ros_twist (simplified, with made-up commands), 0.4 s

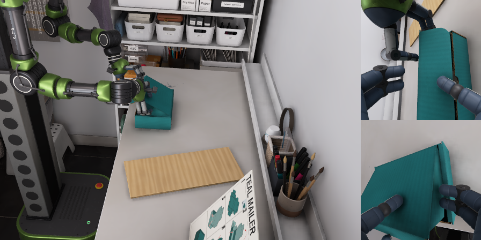R 483 -103 106, 36 44 -83, -4 -88 -48, 53, tips 0 -36 133, 12 35 134, -12 35 135. L 427 -30 144, 73 -52 -44, -48 6 -88, 46, tips 0 32 129, 12 -31 131, -12 -31 131. Base. Camera 608 -1318 923, 0 81 -59, 100 3 5

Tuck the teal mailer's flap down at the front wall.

right_twist: {linear: {x: 0.095, y: -0.007, z: 0.051}, angular: {x: 0.07, y: -0.09, z: 0.56}}
right_gripper: {position: 0.053}
right_thumb: {thumb_x: 0.000, thumb_y: -0.002, thumb_z: 0.001}
right_index: {index_x: 0.000, index_y: 0.000, index_z: 0.000}
right_middle: {middle_x: 0.000, middle_y: 0.003, middle_z: -0.001}
left_twist: {linear: {x: 0.007, y: 0.001, z: -0.010}, angular: {x: 0.02, y: 0.01, z: 0.00}}
left_gripper: {position: 0.046}
left_thumb: {thumb_x: 0.000, thumb_y: 0.000, thumb_z: 0.000}
left_index: {index_x: 0.000, index_y: 0.000, index_z: 0.000}
left_middle: {middle_x: 0.000, middle_y: 0.000, middle_z: 0.000}
cmd_vel: {linear: {x: 0.000, y: 0.000}, angular: {z: 0.000}}
